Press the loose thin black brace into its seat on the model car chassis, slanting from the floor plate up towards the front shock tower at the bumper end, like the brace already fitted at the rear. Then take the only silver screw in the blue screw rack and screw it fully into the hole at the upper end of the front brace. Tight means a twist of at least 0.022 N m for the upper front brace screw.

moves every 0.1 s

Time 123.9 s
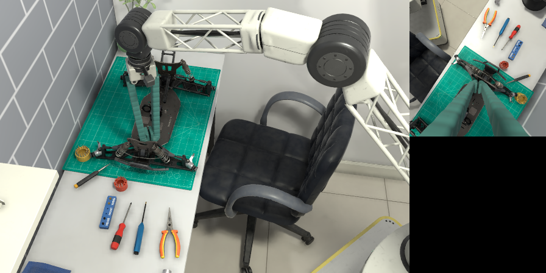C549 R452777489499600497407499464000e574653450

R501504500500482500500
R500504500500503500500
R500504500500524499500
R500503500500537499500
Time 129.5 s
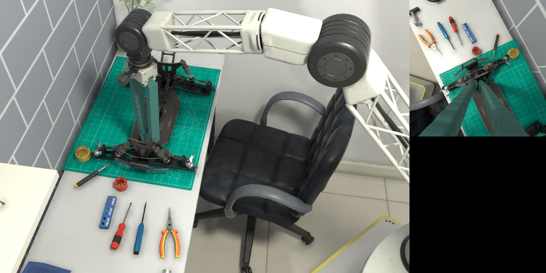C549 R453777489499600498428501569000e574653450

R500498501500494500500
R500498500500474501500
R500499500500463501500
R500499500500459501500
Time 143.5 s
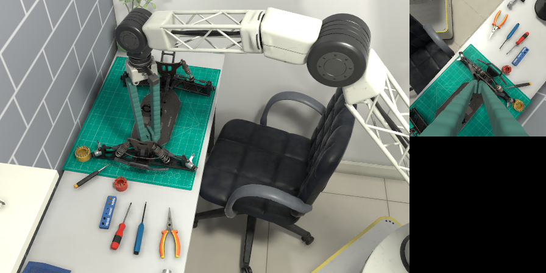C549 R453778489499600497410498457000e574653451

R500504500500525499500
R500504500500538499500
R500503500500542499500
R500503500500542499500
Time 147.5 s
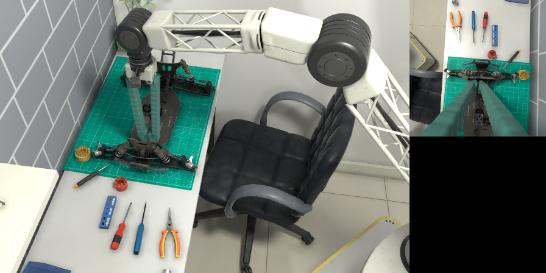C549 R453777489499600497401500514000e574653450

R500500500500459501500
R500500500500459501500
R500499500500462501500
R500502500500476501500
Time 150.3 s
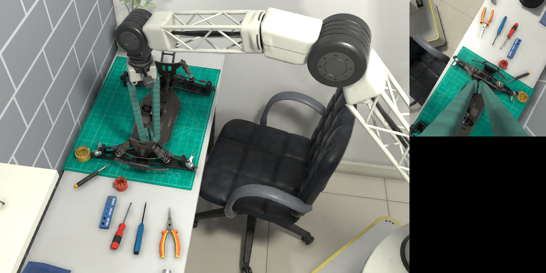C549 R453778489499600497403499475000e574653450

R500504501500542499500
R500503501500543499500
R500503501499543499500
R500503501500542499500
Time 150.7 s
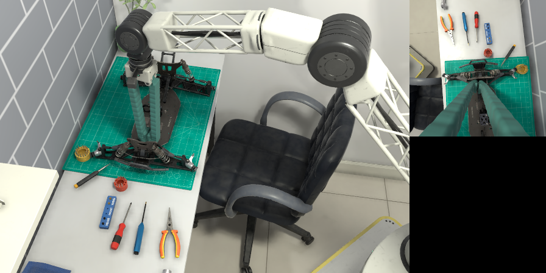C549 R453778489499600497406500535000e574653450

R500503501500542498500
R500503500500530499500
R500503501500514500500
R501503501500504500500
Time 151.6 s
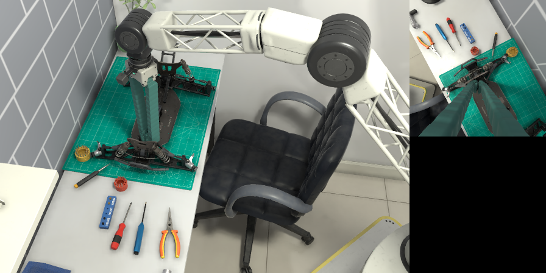C549 R453778489499600497429501570000e574653450

R500498500500472501500
R500499500500462501500
R500499500500459501500
R500500500500459501500
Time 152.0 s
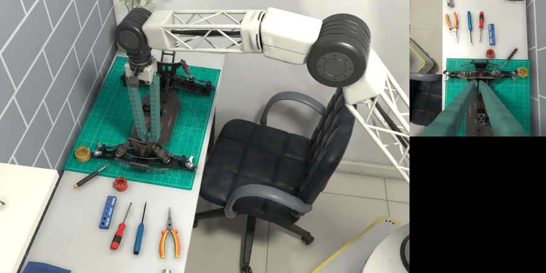C549 R452777489499600497402500520000e574653450

R500500500500459501500
R500499500500459501500
R500500500501459501500
R501501500501469501500
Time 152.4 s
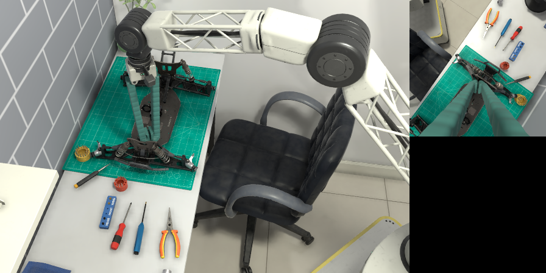C549 R452777489499600498408499462000e573654450

R501504500500486500500
R500505501500508500500
R500504500500527499500
R500503500500538499500
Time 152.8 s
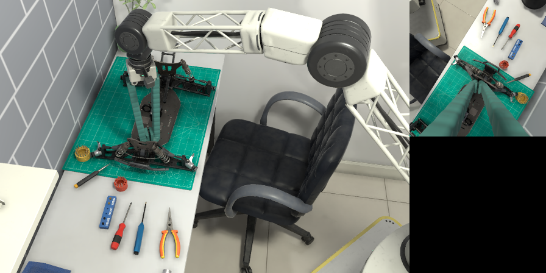C549 R453778489500600498402499479000e573653450

R500504500499542499500
R500503501500542499500
R500503501500542499500
R500503501500543499500
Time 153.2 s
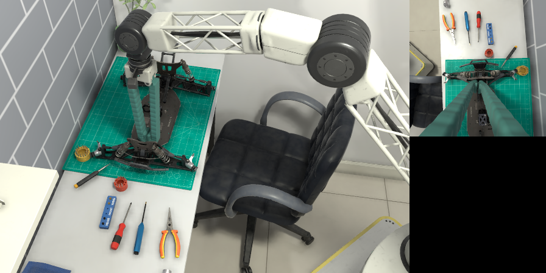C549 R452778489499600498408500539000e573653450

R500503501500543499500
R501501501500533499500
R501499501500517499500
R501498501500496500500
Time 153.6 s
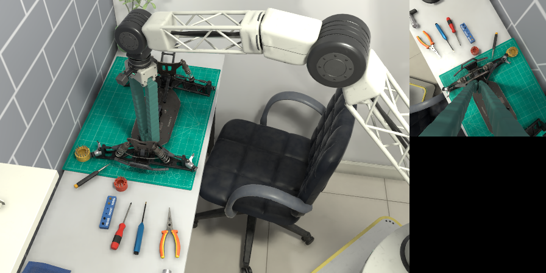C549 R453778489500600498428501569000e573654450

R500498500500476501500
R500498500500463501500
R500500500500459501500
R500500500500459501500
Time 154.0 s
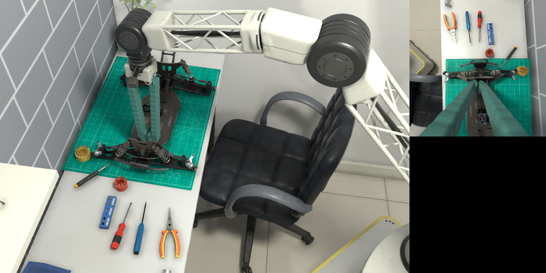C549 R453777489499600497403500523000e574653450

R500499500500459501500
R500499500500459501500
R500500500500459501500
R500501500500467501500
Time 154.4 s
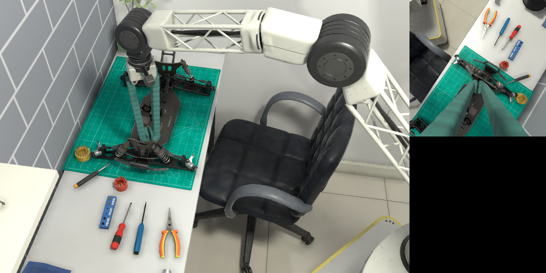C549 R452777489499600497407498464000e574653450

R500504500500483500500
R501505500500503500500
R501504500500523499500
R501503500500536499500
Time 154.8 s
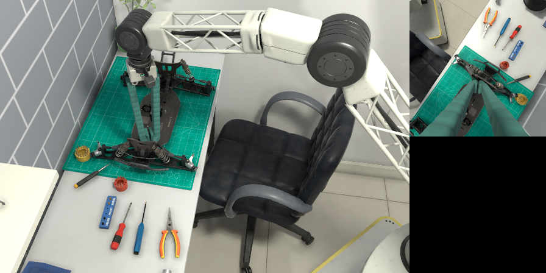C549 R453778489500600497403499476000e573654450

R500503500500541499500
R500503501500543499500
R500503501500543499500
R500503501500542499500
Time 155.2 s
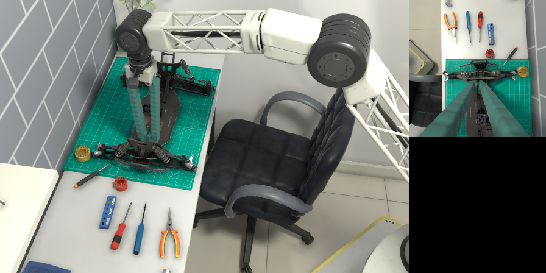C549 R452778489499600498407500536000e574653450

R500503501500542499500
R500502501499536499500
R501499501500521499500
R501498501500501500500
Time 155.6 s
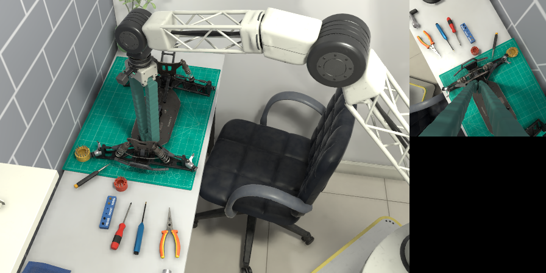C549 R453778489500600497428501569000e573654450

R500498499500480501500
R500498500500465501500
R500499500500460501500
R500500500500459501500
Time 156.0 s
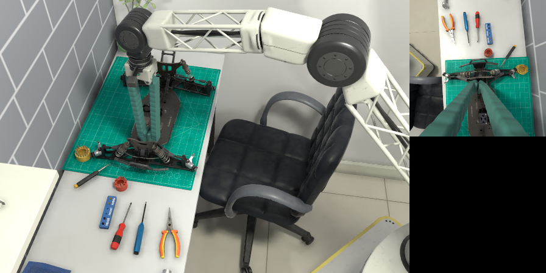C549 R453777489499600497403500526000e574653450

R500500500500459501500
R500500500501459501500
R501500500501459501500
R501500500500464501500
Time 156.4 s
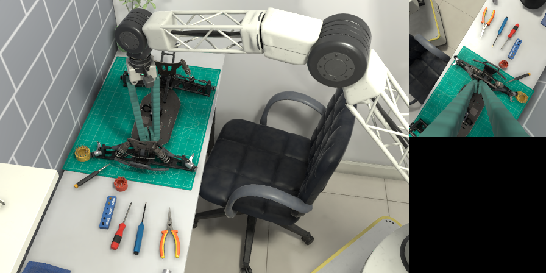C549 R453777489499600498404499473000e574653450

R500503501500479500500
R500505500500498500500
R500504500500519500500
R500504500500535499500
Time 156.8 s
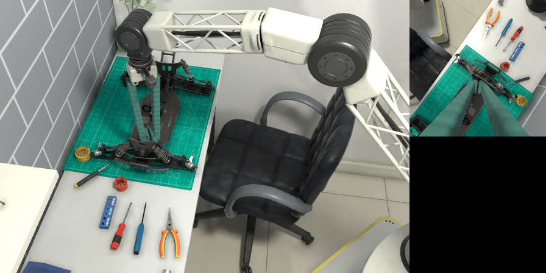C549 R453778489499600497406498467000e574653450

R500504500500542498500
R500504500500542499500
R500503501500542499500
R500503501499543499500
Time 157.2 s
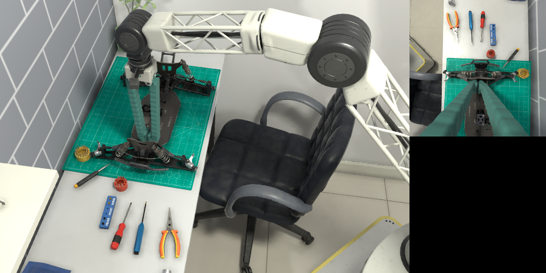C549 R452778489499600498403500526000e573653450

R500504501499543499500
R501503501500538499500
R501503501500524499500
hold
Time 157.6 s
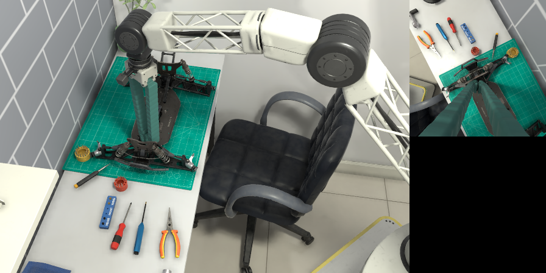C549 R452778489499600497428502570000e573654450

hold
hold
R500500501
R500498501500498500500
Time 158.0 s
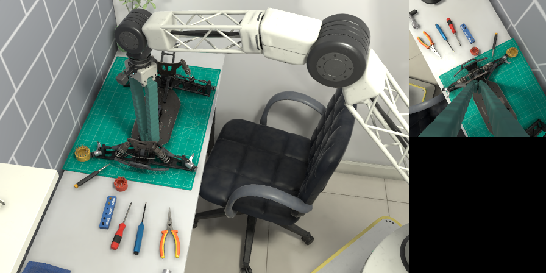C549 R452778489499600497428502570000e573654450

R501498500500484500500
R501498500501468501500
R500499500501461501500
R500499500500459501500
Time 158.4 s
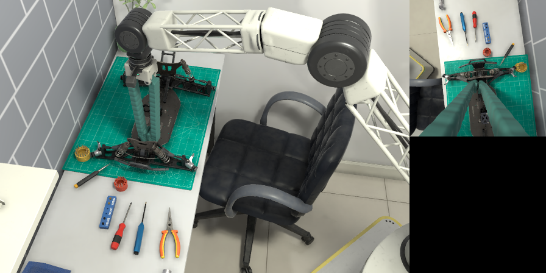C549 R453777489499600498405500531000e574653450

R500501500500459501500
R501500500500459501500
R500499500500459501500
R500500500500461501500
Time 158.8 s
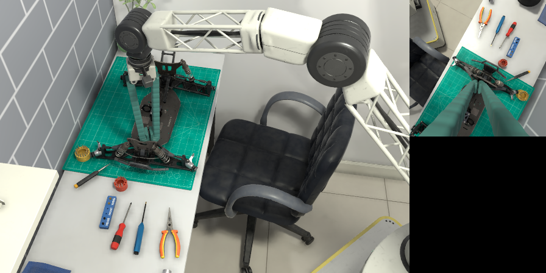C549 R452777489500600497404499470000e574653450

R500502500500474501500
R500505500500492500500
R500504500500514499500
R500504500500531499500
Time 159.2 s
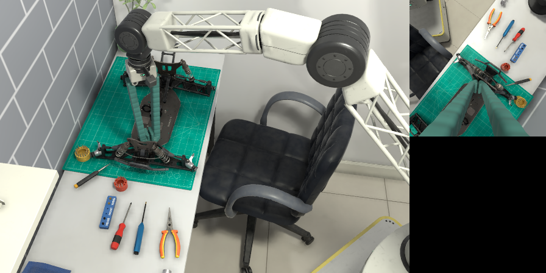C549 R452778489500600497407499464000e573654450

R500503500500540499500
R500503501500542499500
R500503501500542499500
R500503501500542499500
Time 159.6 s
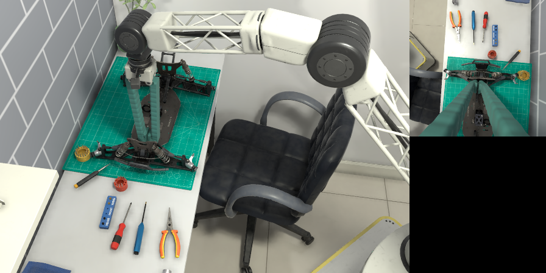C549 R452778489499600497402500521000e573654450

R501503501500543499500
R501503501500542499500
R501501501500529499500
R501498500
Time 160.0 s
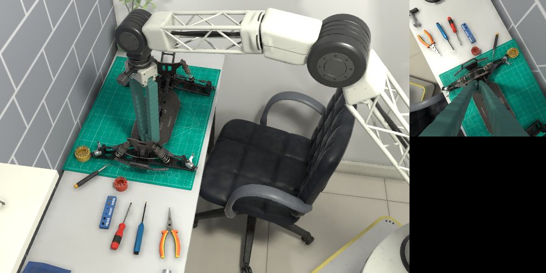C549 R452778489499600498427501568000e574653450

R500498500500489500500
R500498500500471501500
R500500501500461501500
R501499500500459501500
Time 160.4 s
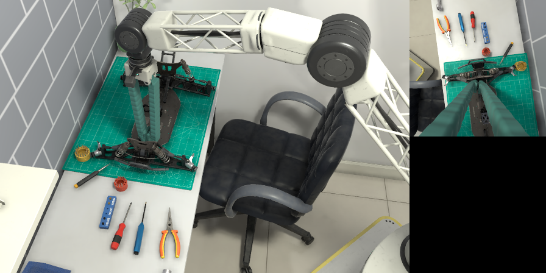C549 R453777489499600498406500533000e574653450

R500500500500459501500
R500499500500459501500
R500500500500459501500
R500500500500460501500
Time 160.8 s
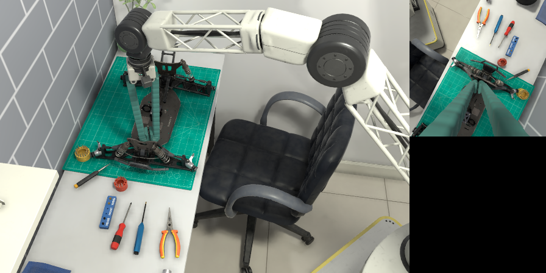C549 R453777489500600497404499473000e573654450

R500502500500471501500
R500505500
R501504500500509500500
R501504500500529499500
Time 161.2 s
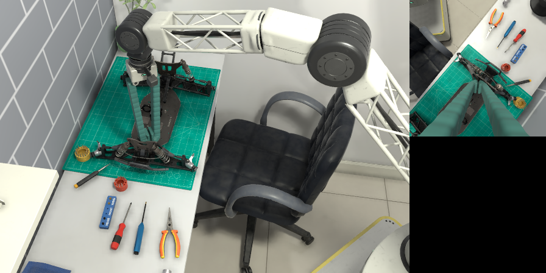C549 R452778489499600497406498467000e574653450

R501503500500539498500
R500503500500542498500
R500504500500542499500
R500504501500542499500
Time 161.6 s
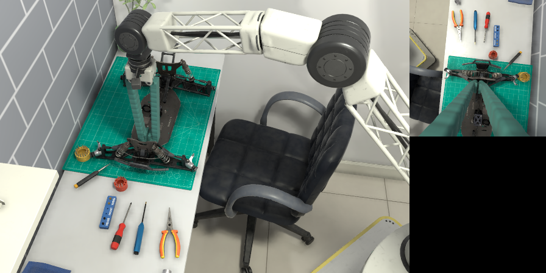C549 R452778489499600498403500526000e573653450

R500503501500543499500
R501503501500543499500
R501501501500532499500
R501498501
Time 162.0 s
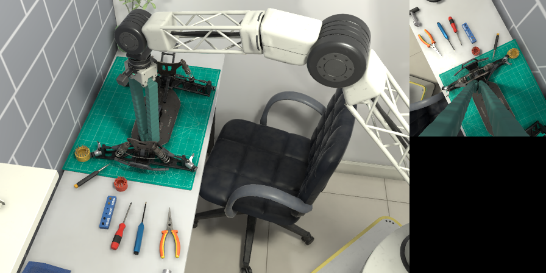C549 R452778489500600498428501569000e573653450

R501498501500494500500
R500498500500475501500
R500499500500463501500
R500500500500459501500
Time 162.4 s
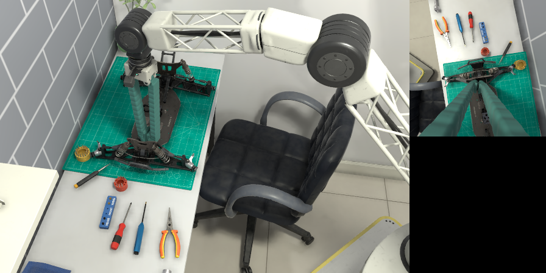C549 R453777489500600498407500536000e574653450

R500500500500459501500
R500499500500459501500
R500500500500459501500
R501500500500459501500
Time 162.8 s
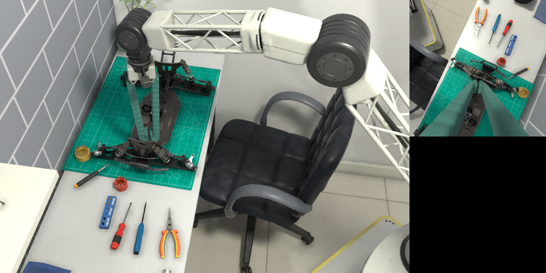C549 R452777489499600497403499476000e573654450

R501501500500468501500
R500504500500484500500
R500505500500505500500
R500504500500525499500
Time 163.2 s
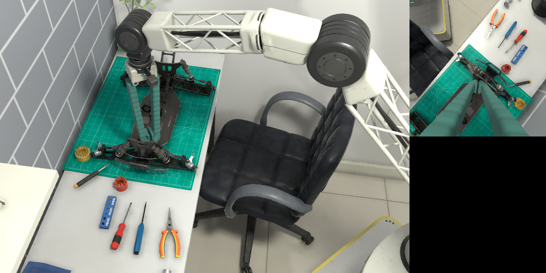C549 R453778489499600497408498460000e573653450

R500503500500538499500
R500504501500542499500
R500503501500542499500
R500503501500542499500
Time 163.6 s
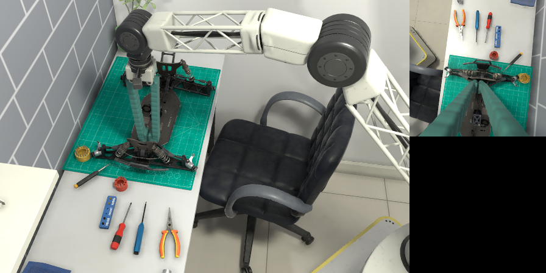C549 R452778489499600497403500523000e574653450

R500503501500543499500
R500503501500543499500
R501503501500535499500
R501503500500518499500
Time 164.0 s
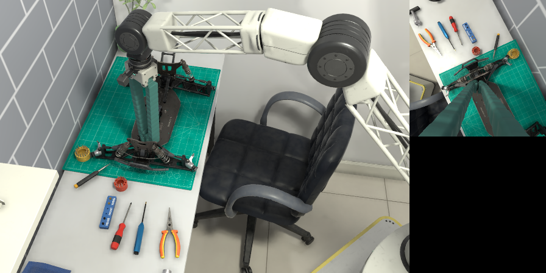C549 R452778489499600498427501569000e574653450

hold
R500503501500502500500
hold
hold
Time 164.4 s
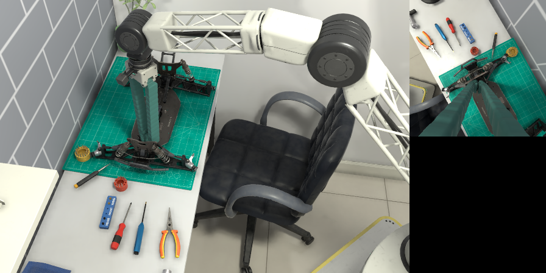C549 R452778489499600498429501570000e574653450

R501500501
R501498501500498500500
R500498500500483500500
R500498500500468501500
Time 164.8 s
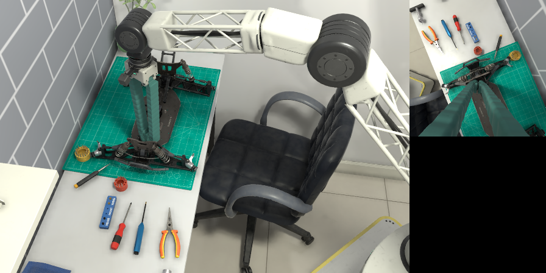C549 R452777489499600497418501557000e574653450

R500499500500461501500
R501499500500459501500
R500501500500459501500
R500500500500459501500
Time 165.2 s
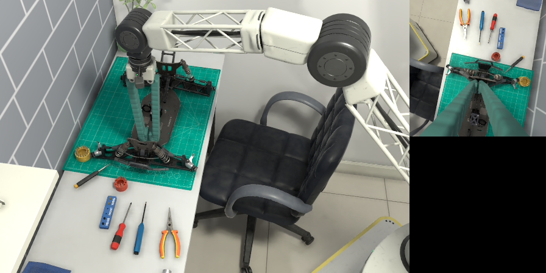C549 R453777489499600497400499500000e574653450

R500499500500459501500
R500500500500461501500
R500502500500474501500
R500505500500492500500
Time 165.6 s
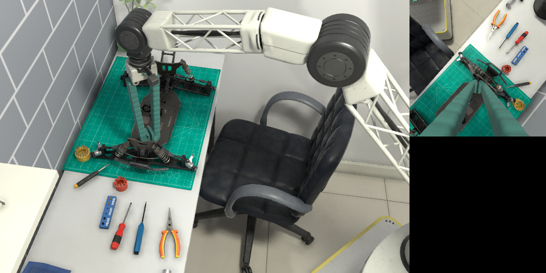C549 R452778489499600497410498457000e574654451

R500504500500514499500
R501504500500531499500
R501503500500540499500
R500503500500542499500
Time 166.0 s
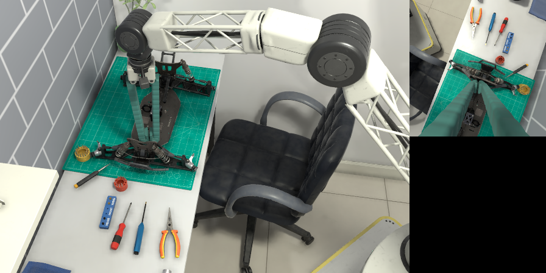C549 R453778489499600497400499491000e574653450

R500503501500542499500
R500503501500542499500
R500503501500543498500
R500503501500542498500
